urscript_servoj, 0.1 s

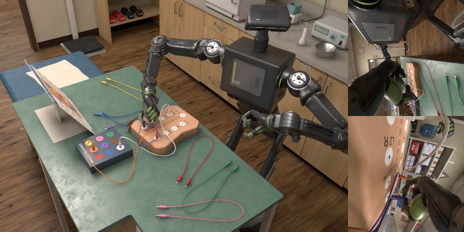R joints 49 79 -65 113 136 -10 -130, 520 -268 996, 90 6 -43, -2 100 10, 0, tips 17 37 107, 24 49 108, 7 45 63, -10 43 56, -22 42 51. L joints 54 65 -38 119 129 -74 -109, 365 146 1088, 44 -59 -68, 80 60 -1, 12, tips 18 -28 106, 18 -66 107, 7 -44 74, -10 -41 66, -21 -39 60. Torso joints 432. Base. Camera 1345 588 1989, -60 -50 -62, -64 77 1
servoj([0.8557, 1.3860, -1.1380, 1.9774, 2.3664, -0.1791, -2.2689]) # right
rq_move(255) # right
set_thumb([0.017, 0.037, 0.107]) # right
set_index([0.024, 0.049, 0.108]) # right
set_middle([0.007, 0.045, 0.063]) # right
set_ring([-0.010, 0.043, 0.056]) # right
set_little([-0.022, 0.042, 0.051]) # right
servoj([0.9472, 1.1258, -0.6662, 2.0816, 2.2552, -1.2972, -1.9040]) # left
rq_move(224) # left
set_thumb([0.018, -0.028, 0.106]) # left
set_index([0.018, -0.066, 0.107]) # left
set_middle([0.007, -0.044, 0.074]) # left
set_ring([-0.010, -0.041, 0.066]) # left
set_little([-0.021, -0.039, 0.060]) # left
set_torso([0.432])
set_base([0.000, 0.000, 0.0000])

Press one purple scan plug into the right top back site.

servoj([0.7424, 1.4165, -1.0364, 1.9873, 2.4790, -0.1938, -2.3894]) # right
set_thumb([0.019, 0.046, 0.102]) # right
set_index([0.021, 0.041, 0.102]) # right
set_ring([-0.011, 0.043, 0.057]) # right
servoj([0.9485, 1.1238, -0.6672, 2.0808, 2.2538, -1.2976, -1.9024]) # left
rq_move(223) # left
set_ring([-0.010, -0.041, 0.065]) # left
set_base([0.000, 0.000, -0.0002])
